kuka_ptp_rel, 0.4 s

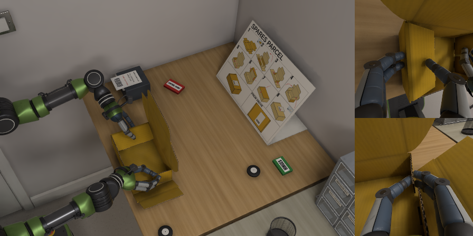R joints -11 -8 91 60 -27 41, 606 -113 809, 90 -11 -43, -13 -99 0, 0, tips 0 -9 145, 12 5 146, -12 6 146. L joints 4 10 87 63 -86 73, 597 102 830, 37 -37 -85, -16 -93 33, 41, tips 0 32 145, 12 -26 146, -12 -26 146. Torso joints 616. Base. Camera 354 -854 2121, 26 57 -78, 91 -42 0

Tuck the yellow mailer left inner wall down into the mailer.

R: PTP_REL {A1 -0.02, A2 0.01, A3 0.00, A4 -0.05, A5 0.01, A6 0.05}
R: GRIP(0.1)
L: PTP_REL {A1 -5.49, A2 -5.01, A3 4.08, A4 -10.77, A5 13.41, A6 -1.57}
L: GRIP(23.3)
